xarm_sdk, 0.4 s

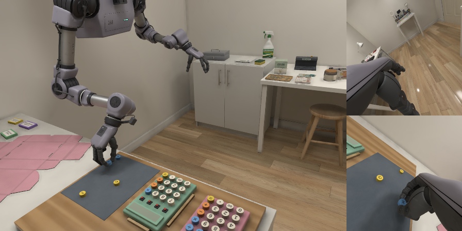R 229 -415 59, 0 0 -100, -31 -95 0, 14, tips 15 32 124, 22 62 125, 5 61 124, -11 40 60, -27 38 55. L 325 366 202, 0 0 -100, -100 0 0, 96, tips 15 12 123, 26 -105 124, 5 -106 125, -16 -106 122, -40 -102 103. Base. Camera 800 -1012 588, -39 82 -42, 91 40 -8
right.set_servo_cartesian([229.4, -415.4, 58.8, -179.8, 0.1, -18.2])
right.set_gripper_position(125)
right.move_thumb(14.6, 32.1, 123.9)
right.move_index(21.8, 61.6, 124.7)
right.move_middle(5.0, 60.7, 124.5)
right.move_ring(-11.4, 40.0, 60.2)
right.move_little(-27.2, 37.9, 55.1)
left.set_servo_cartesian([325.3, 365.8, 202.0, -180.0, 0.0, -90.0])
left.set_gripper_position(850)
left.move_thumb(15.0, 12.0, 123.1)
left.move_index(25.9, -105.4, 124.4)
left.move_middle(5.0, -106.2, 125.3)
left.move_ring(-16.1, -106.3, 121.7)
left.move_little(-39.7, -102.0, 103.2)
base.move(0.0, 0.0, 0.0)

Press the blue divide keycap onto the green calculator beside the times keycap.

right.set_servo_cartesian([306.0, -456.6, 73.6, -179.5, -0.2, -1.0])
right.set_gripper_position(2)
right.move_thumb(15.8, 41.6, 121.1)
right.move_index(21.8, 55.6, 123.7)
right.move_middle(5.0, 56.8, 123.4)
right.move_ring(-11.4, 41.0, 57.2)
right.move_little(-27.3, 39.2, 52.0)
left.set_servo_cartesian([325.4, 365.7, 202.0, -180.0, 0.0, -90.0])
base.move(-0.1, 0.0, 0.0)
